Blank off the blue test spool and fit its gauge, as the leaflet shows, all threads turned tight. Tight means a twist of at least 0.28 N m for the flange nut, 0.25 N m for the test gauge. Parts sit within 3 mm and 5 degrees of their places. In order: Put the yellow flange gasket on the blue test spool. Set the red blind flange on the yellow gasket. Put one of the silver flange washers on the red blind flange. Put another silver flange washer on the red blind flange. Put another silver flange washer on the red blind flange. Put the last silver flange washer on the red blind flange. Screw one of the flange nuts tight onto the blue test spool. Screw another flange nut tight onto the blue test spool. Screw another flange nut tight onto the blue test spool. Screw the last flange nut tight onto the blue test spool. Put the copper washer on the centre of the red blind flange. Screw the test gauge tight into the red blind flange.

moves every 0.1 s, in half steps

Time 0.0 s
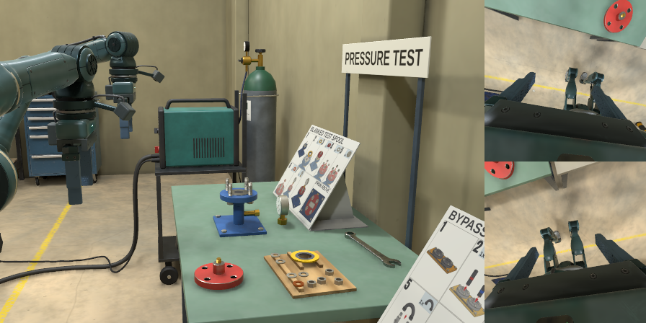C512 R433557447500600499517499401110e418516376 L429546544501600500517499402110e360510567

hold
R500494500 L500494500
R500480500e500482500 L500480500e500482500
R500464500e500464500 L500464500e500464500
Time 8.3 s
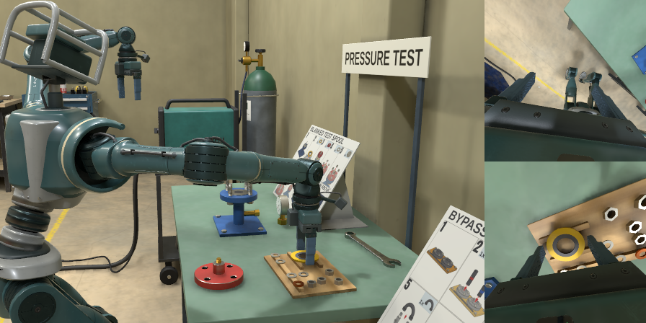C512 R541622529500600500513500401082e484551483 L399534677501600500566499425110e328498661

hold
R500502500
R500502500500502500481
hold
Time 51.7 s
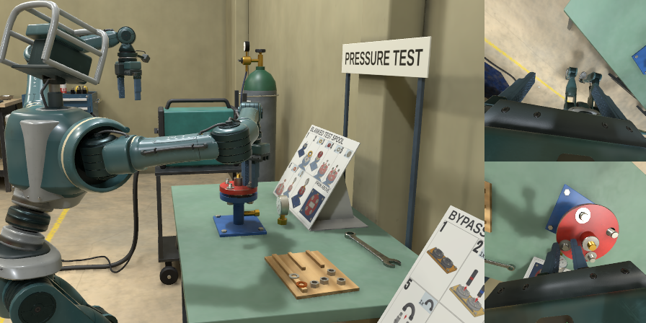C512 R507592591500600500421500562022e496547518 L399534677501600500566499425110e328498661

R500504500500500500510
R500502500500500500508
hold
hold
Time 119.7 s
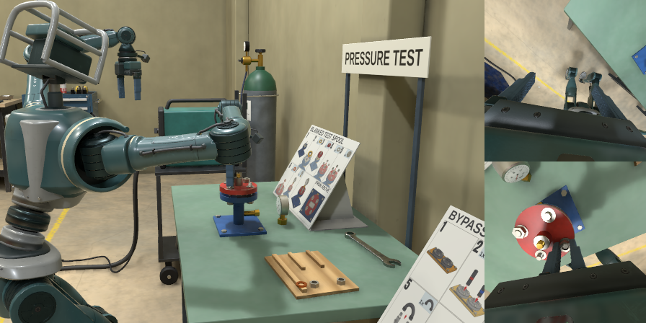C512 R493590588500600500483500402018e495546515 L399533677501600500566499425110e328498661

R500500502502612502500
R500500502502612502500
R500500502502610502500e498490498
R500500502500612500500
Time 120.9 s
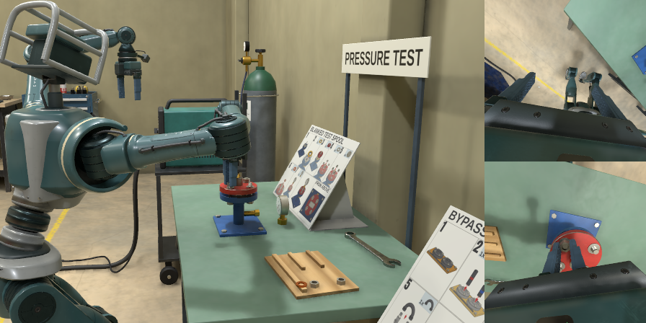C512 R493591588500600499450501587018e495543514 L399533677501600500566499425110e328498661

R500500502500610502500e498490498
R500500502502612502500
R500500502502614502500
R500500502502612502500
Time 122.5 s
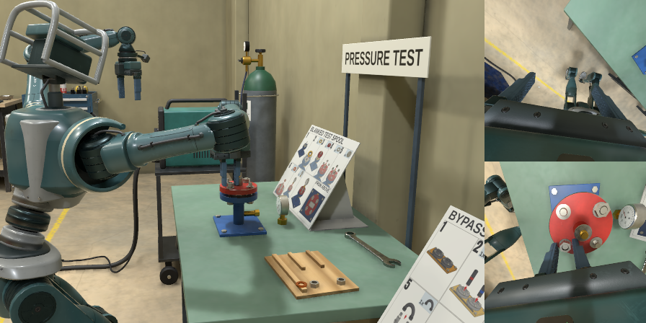C512 R493591589500600500593500536027e494539514 L399534677501600500566499425110e328498661

R500500500500454500500
R500500500500412500500e500502500
R500500500500390500500
R500500500500384500500
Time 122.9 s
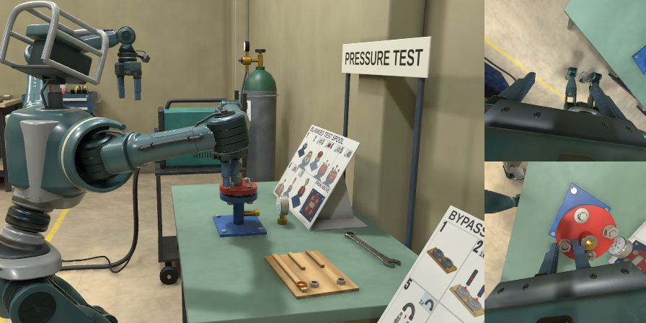C512 R493591589500600500554500584027e494540514 L399534677501600500566499425110e328498661

R500502500500384498500
R500502500500384498500
R500500500500384498500e500500498
R500500500500384500500
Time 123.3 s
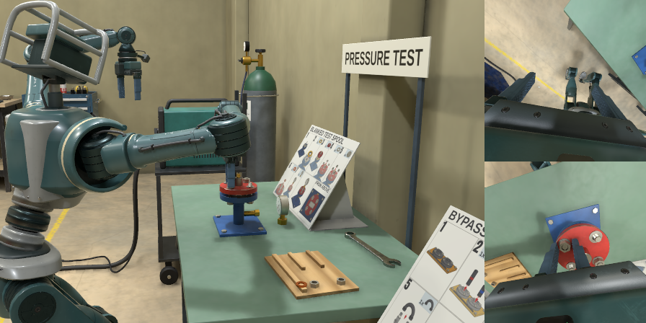C512 R493591589500600500474500596027e494542514 L399533677501600500566499425110e328498661

R500498500500386500500
R500500500500386500500
R502500500500384498500
R500502500500384498500
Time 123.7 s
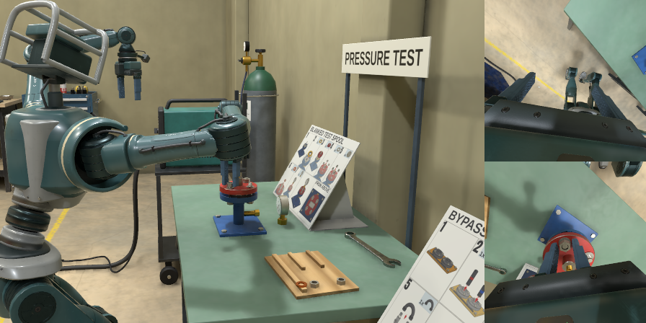C512 R493591589500600500411501545027e495543514 L399534677501600500566499425110e328498661

R500500500500386500500e500502498
R500500500500386500500
R500500500500384498500
R500500500500386498500
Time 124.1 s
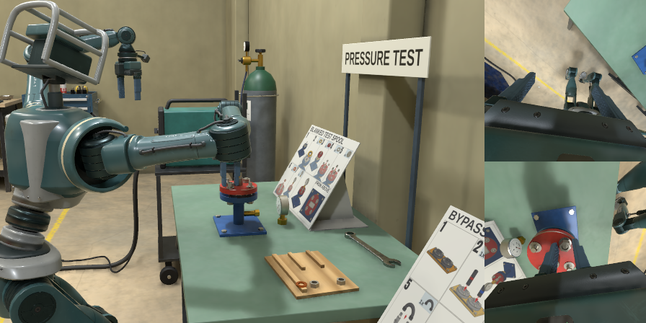C512 R493591589501600500407500464027e495545515 L399534677501600500566499425110e328498661

R500500500500386500500
R500500500500384500500e500500500
R500500500500384500500
R500500500500386498500
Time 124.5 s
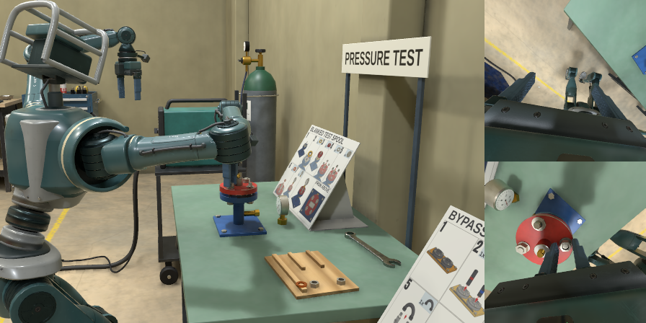C512 R493591589500600500464500407027e495545514 L399534677501600500566499425110e328498661

R500500500500386498500
R500500500500386500500
R500500500500384500500e500502500
R500500500500388498500
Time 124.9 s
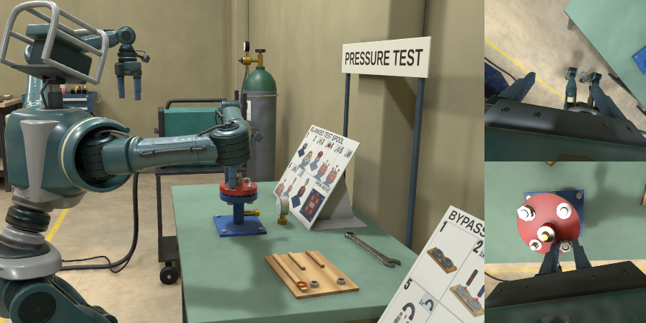C512 R493591589500600500545500410027e495547515 L399534677501600500566499425110e328498661

R500500500500414498500
R500500500500438500500
R500500500500462500500
R500500500500480500500
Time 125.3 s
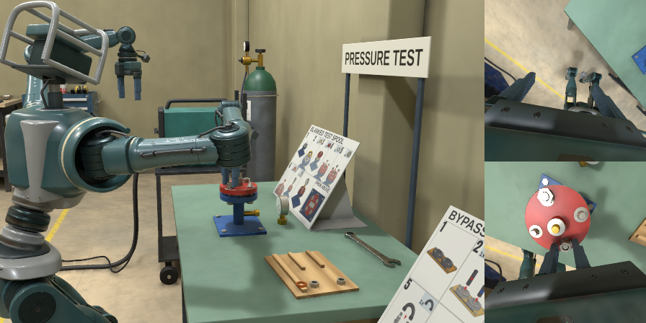C512 R493591589500600500576500436027e495548515 L399534677501600500566499425110e328498661

R500500500500492500500
hold
hold
R500500500500500500483
hold
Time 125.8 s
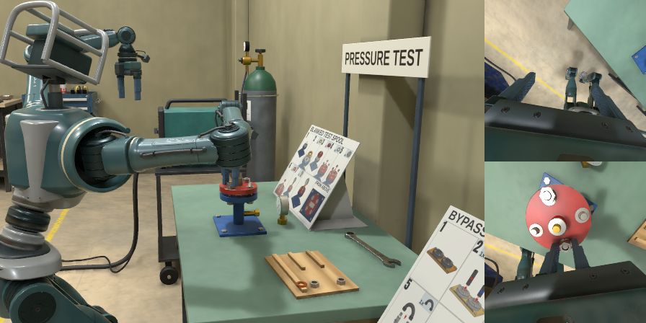C512 R493591589500600500578500437021e495548515 L399534677501600500566499425110e328498661

hold
hold
R500500500500508500500
R500500500500544500500
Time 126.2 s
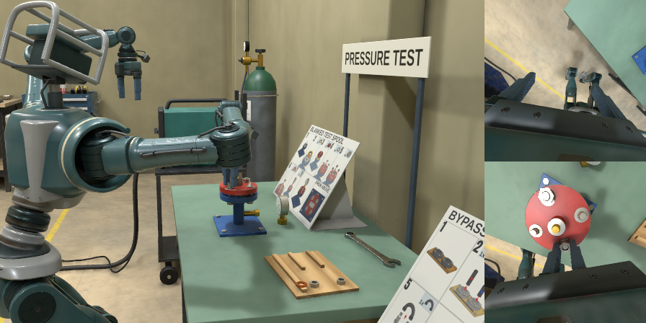C512 R493591588500600500574500433018e495548515 L399534677501600500566499425110e328498661

R500500500500584500500e500494502
R500500500500606502500
R500500502500610502500
R500500502500610502500e498488498
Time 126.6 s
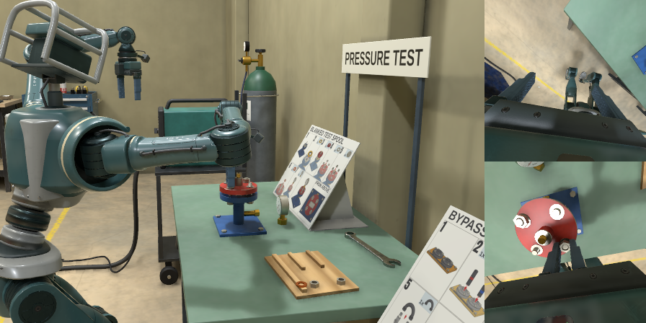C512 R493591588500600500508500400018e495547515 L399534677501600500566499425110e328498661

R500500502500610502500
R500500502500610502500
R500500502502612502500
R500500502502610502500
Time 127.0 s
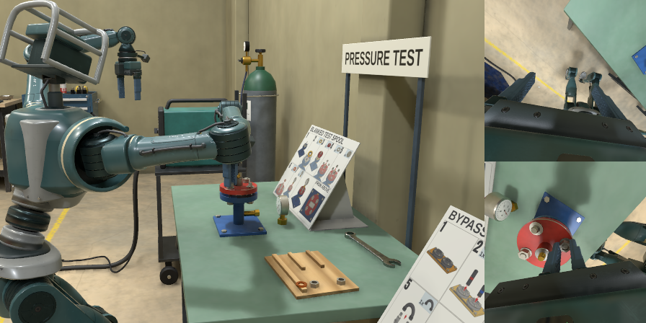C512 R493591588500600500434500425018e495545514 L399533677501600500566499425110e328498661

R500500502502610502500
R500500502502612502500
R500500502500612502500e498488498
R500500502500610502500
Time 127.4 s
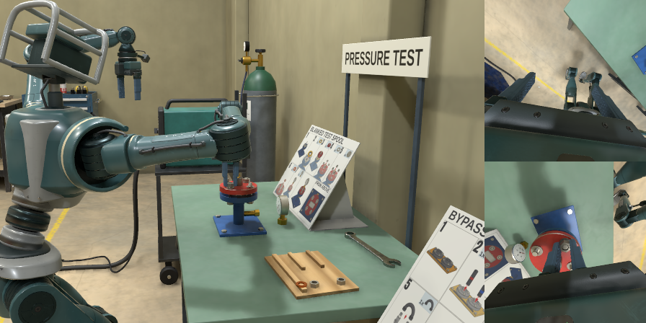C512 R493591588500600499400500496018e495544514 L399533677501600500566499425110e328498661

R500500502500612500500
R500500502500610500500
R500500502502610502500
R500500502502610502500
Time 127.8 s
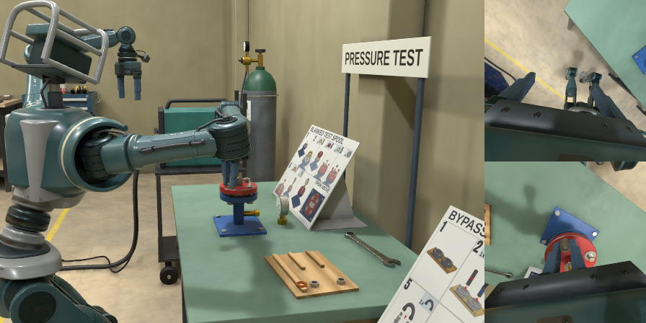C512 R493591588500600499428501569018e495543514 L399533677501600500566499425110e328498661

R500500502502610502500e498492498
R500500502502610502500
R500500502502610502500
R500500502502612502500
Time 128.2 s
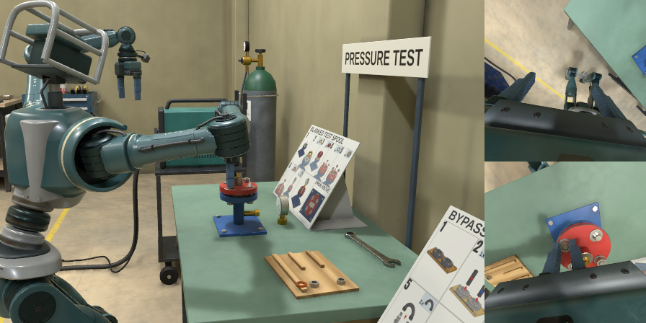C512 R493591588500600500499500600018e495542514 L399534677501600500566499425110e328498661

R500500502500612502500e498490498
R500500502500610502500
R500500502502610502500
R500500500502612502500
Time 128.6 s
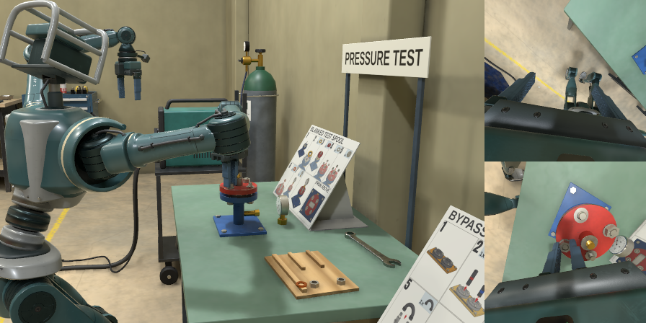C512 R493591588500600500572500569018e494541514 L399534677501600500566499425110e328498661

R500500500500602502500e498492498
R500500500500566500500
hold
hold
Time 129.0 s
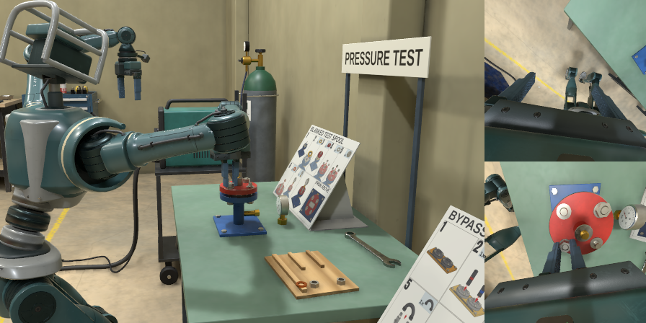C512 R493591589500600500593500537018e494539514 L399534677501600500566499425110e328498661

hold
R500500500500500500510
R500500500500500500509
hold
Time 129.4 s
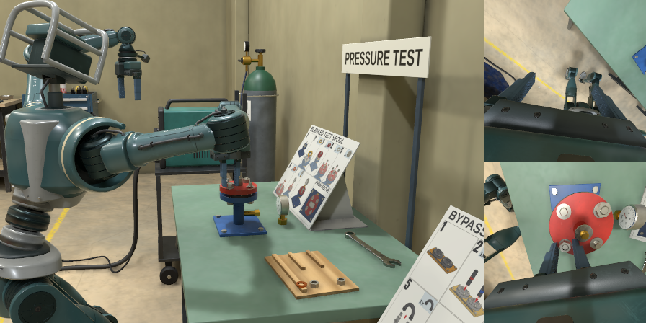C512 R493591589500600500593500537027e494539514 L399534677501600500566499425110e328498661

hold
R500500500500476500500
R500500500500430500500
R500500500500398500500
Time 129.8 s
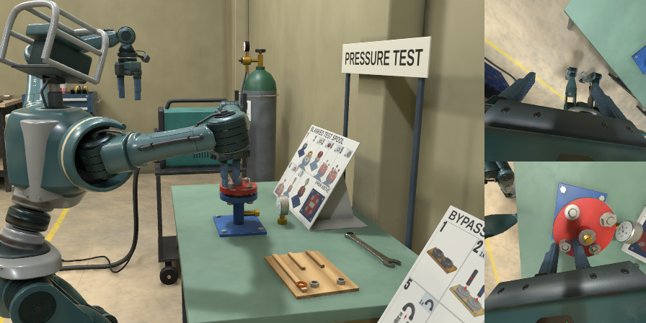C512 R493591589500600500576500564027e494540514 L399534677501600500566499425110e328498661

R500500500500388500500e500502498
R500500500500386498500
R500500500500386498500
R500500500500386500500
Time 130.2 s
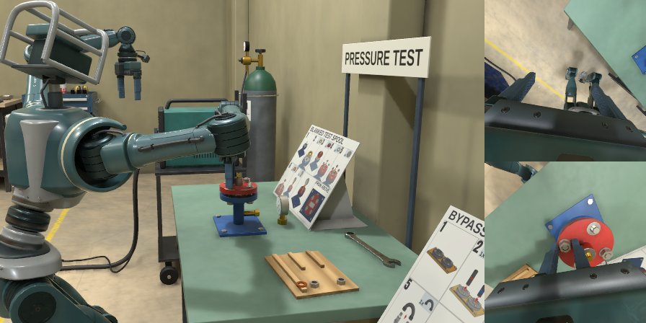C512 R493591589500600500504500600027e494541514 L399534677501600500566499425110e328498661

R502500500500386500500
R500500500500384498500e500502500
R500500500500386498500
R500500500500386498500
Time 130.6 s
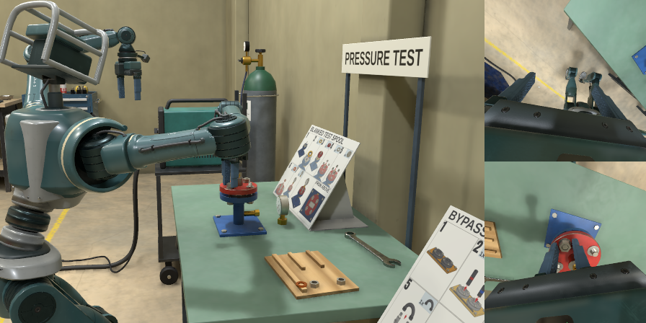C512 R493591588500600499429501570027e495543514 L399534677501600500566499425110e328498661

R500500500500384500500
R500500500500384500500
R500500500500386500500e500500498
R500500500500386498500
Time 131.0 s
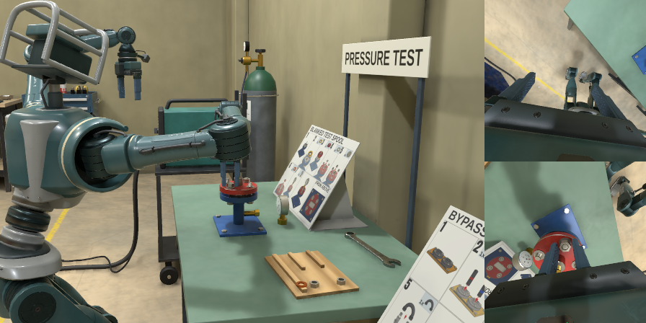C512 R493591589500600500400500494027e495544514 L399533677501600500566499425110e328498661

R500500500500386498500
R500500500500386500500
R500500500500384500500
R500500500500384498500
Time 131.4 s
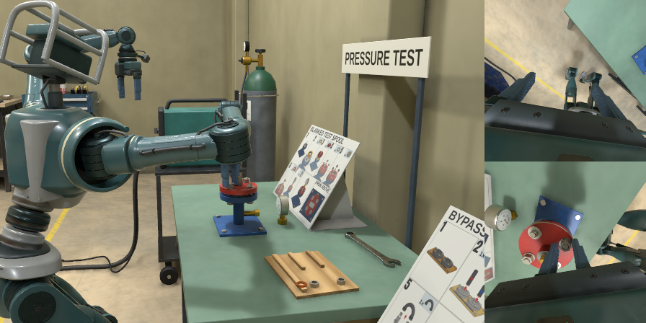C512 R493591589500600500437500422027e495546514 L399534677501600500566499425110e328498661

R500500500500386498500e500502500
R500500500500384500500
R500500500500384500500
R500500500500384500500
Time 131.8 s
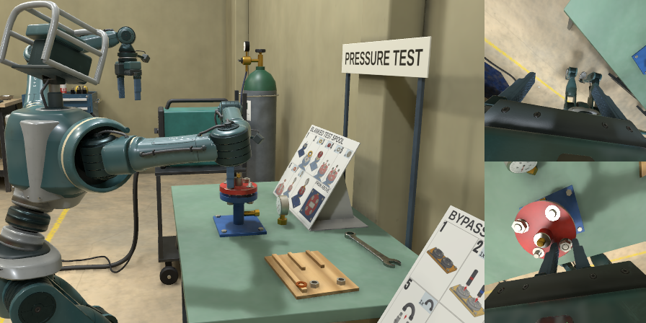C512 R493591589500600500516500401027e495547514 L399534677501600500566499425110e328498661

R500500500500386498500e500500500
R500500500500400498500
R500500500500428500500
R500500500500452500500
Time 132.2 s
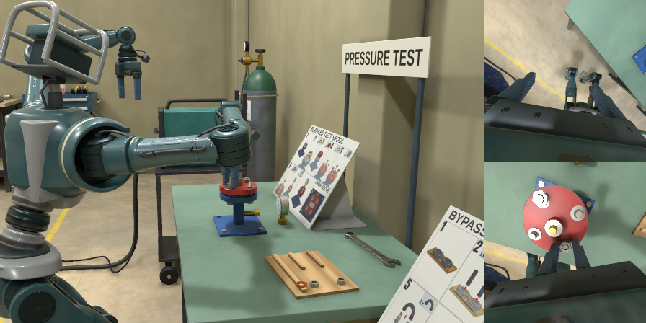C512 R493591588500600500572500430027e495547514 L399534677501600500566499425110e328498661

R500500502500472500500
R500500500500486500500
hold
R500500500
R500500500500500500483
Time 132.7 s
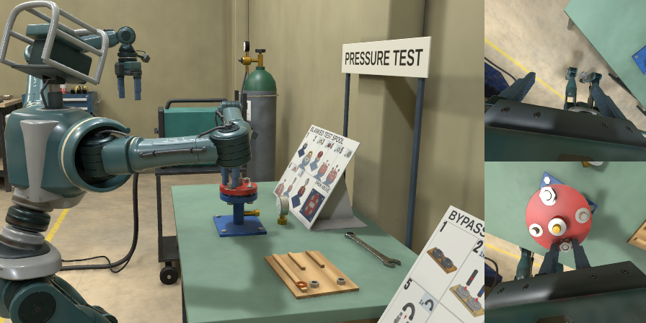C512 R493591589500600500578500438027e495548515 L399534677501600500566499425110e328498661

hold
R500500500
hold
R500500500500508500500
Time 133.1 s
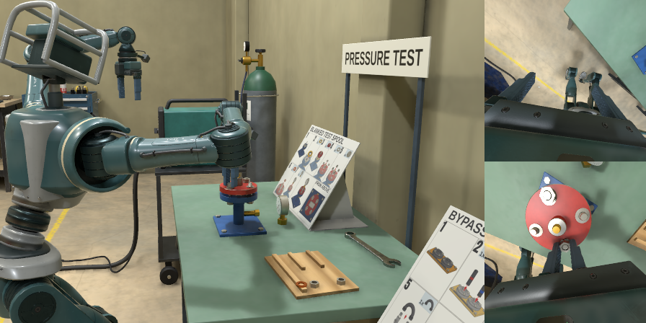C512 R493591588500600500578500438018e495548515 L399534677501600500566499425110e328498661

R500500500500546500500
R500500500500586500500
R500500502500606500500e500494500
R500500502500610502500
